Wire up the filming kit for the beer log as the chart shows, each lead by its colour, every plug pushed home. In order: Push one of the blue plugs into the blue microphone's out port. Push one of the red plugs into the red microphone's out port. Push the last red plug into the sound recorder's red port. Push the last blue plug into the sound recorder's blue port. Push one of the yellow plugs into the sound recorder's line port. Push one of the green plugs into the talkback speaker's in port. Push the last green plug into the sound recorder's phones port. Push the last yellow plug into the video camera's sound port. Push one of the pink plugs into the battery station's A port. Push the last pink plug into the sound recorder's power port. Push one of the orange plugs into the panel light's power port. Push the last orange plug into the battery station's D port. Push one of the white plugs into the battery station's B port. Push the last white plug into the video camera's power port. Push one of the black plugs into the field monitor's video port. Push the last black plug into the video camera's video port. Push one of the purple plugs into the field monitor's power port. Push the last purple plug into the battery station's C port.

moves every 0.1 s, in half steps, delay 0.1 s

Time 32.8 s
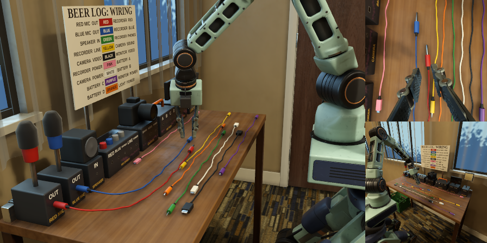C517 R504596536502594534600500493025e566476491

hold
R500500500
hold
R500502500500500500496
R498512505500506500500
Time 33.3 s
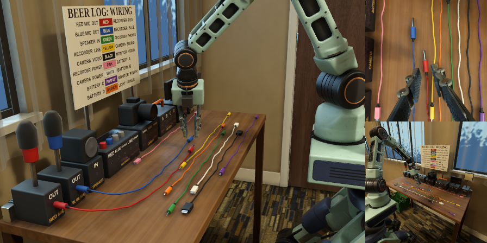C517 R505596538504594534599499490025e566476491

R496526511500514500500
R493540514500518500500
R493552514501520502500
R496550511501516502500
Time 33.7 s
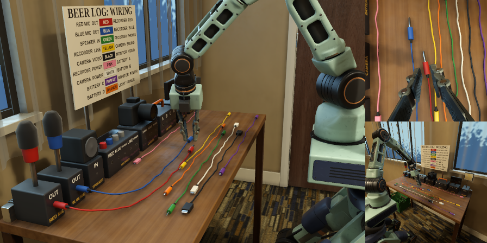C517 R504602540507594534598499481021e560479491

R498540505
R500522500
R502508499
hold
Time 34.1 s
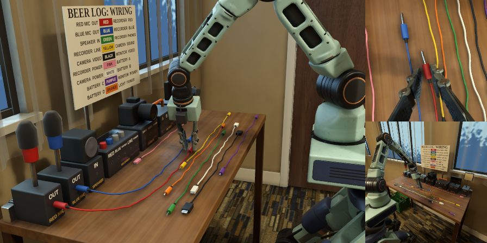C517 R504610542509594534597500474021e553484491

hold
R500500500500500500479
hold
hold
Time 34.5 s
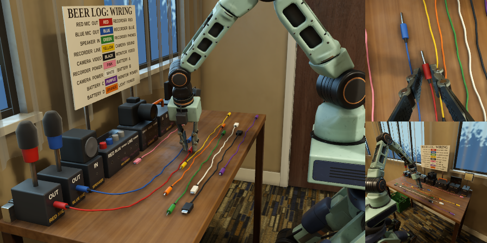C517 R504611541509594534597500474018e554484490

hold
hold
hold
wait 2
R496488502500496500500
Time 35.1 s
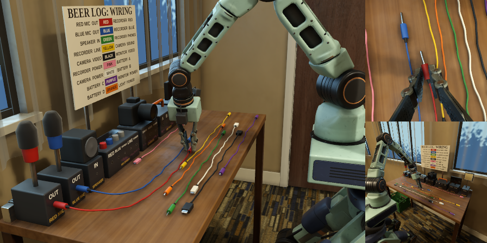C517 R504611541509594534597500474014e554484490

R492476502500490500500
R487464500500480500500
R480454496500470500500
R472448487499458498500
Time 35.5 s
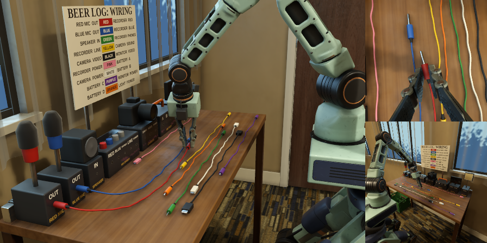C517 R502606542506594534598500482014e557482491

R463448478499448498500
R456460468500444500500
R454474460500442500500
R454484449500440500500
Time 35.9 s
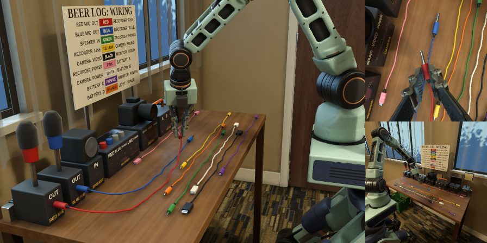C517 R495595537494594534598500519014e565476493

R453490443500442500500
R451498430498444501500
R448502418498446501500
R446508406498452501500
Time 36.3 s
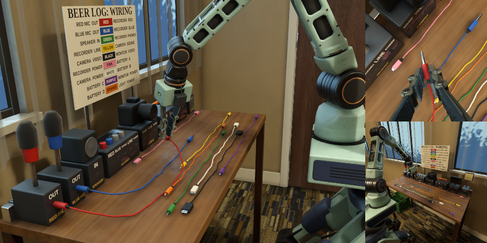C517 R484593524480594528580499560014e567475494

R444514396497454499500
R440520402499458498500
R439522414498462501500
R448522436498470501500
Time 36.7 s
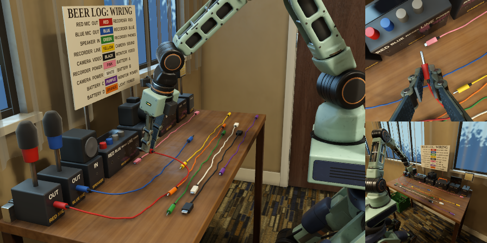C517 R472596503473594519555499584014e561479492

R458518458499476503500
R468516480499484503500
R480512496498492501500
R490504502
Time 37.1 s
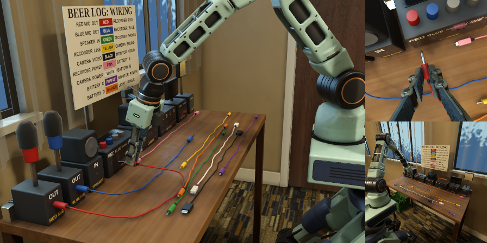C517 R462600493469594514538499593014e554484491

hold
R500500500
hold
hold
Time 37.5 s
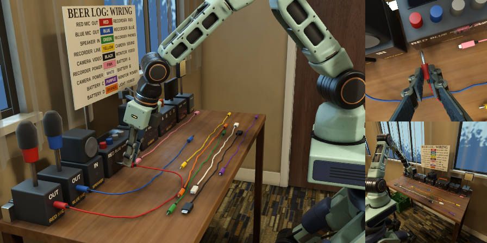C517 R461600493469594512537500593014e553484492

hold
R497500504
R494500507
R494502510
R493502508
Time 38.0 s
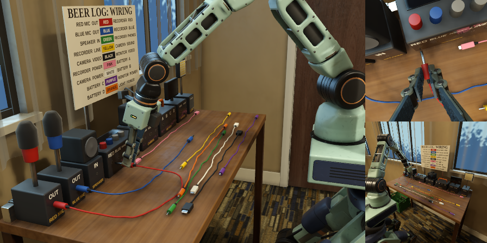C517 R460601494469594513537500593014e552485492

R489500505
R488498503
R490500502
R490502502
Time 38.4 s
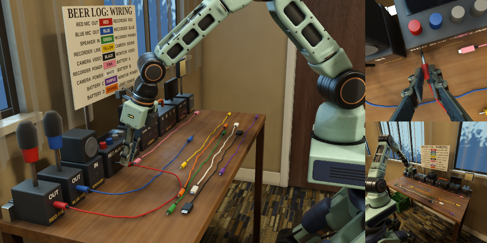C517 R458601495469594513537500593014e551486493

R489500505
R489500505
R491500504
R489500505
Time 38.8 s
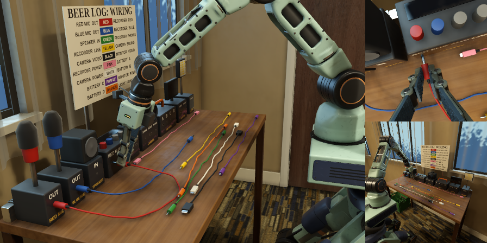C517 R456601496469594512537500593014e550487493

R487500506
R486500507
R486500507
R486500507
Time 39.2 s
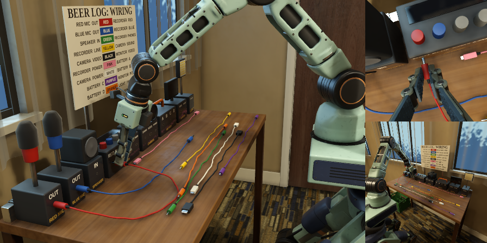C517 R454601497469594512537500593014e548488494

R483500506
R479500508
R476500509
R474500510
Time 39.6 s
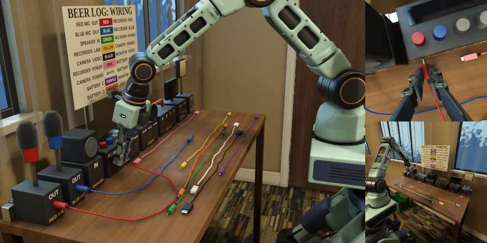C517 R453601497471595512537499593014e547490494

R477500509
R474498510
R476498509
R474498510
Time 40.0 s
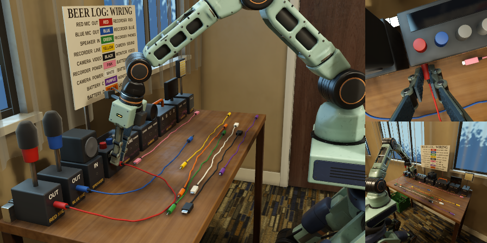C517 R451601498471595512537499593014e545491495

R469498510
R498504501500500500500
hold
hold
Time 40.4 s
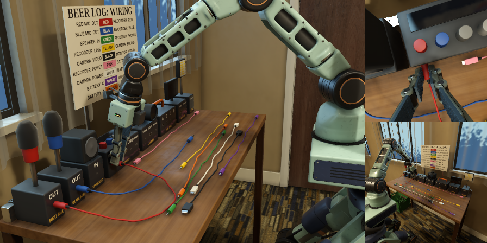C517 R451601498473596512537499593014e545492496

hold
R496502502
hold
R500500500
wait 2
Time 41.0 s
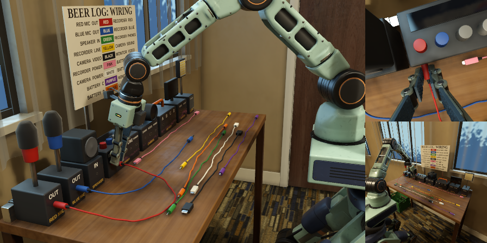C517 R451601498472595512537499593014e545491495

hold
R500500500500500500511
hold
hold
hold
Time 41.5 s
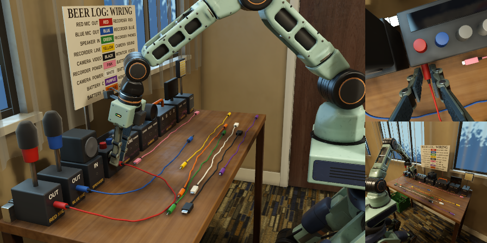C517 R451601498472595512537499593024e545491495

hold
hold
R505492497500502500500
R512482497500508500500
R526468503501516502500
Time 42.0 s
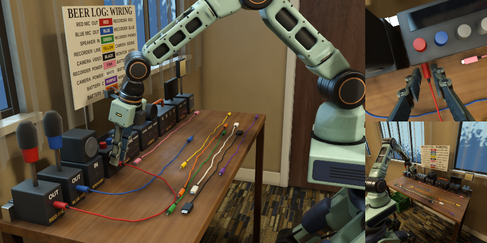C517 R452600498473595512538499593025e546491495

R540462514501526502500
R550460531500538500500
R555468551502550499500
R558478570502556499500
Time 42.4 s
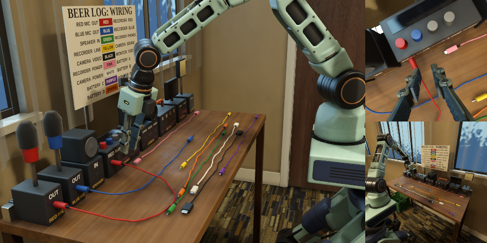C517 R461592503475595519559500581025e553484492

R556488580502556499500
R556494586502558499500
R556496586503558501500
R558498590503560501500
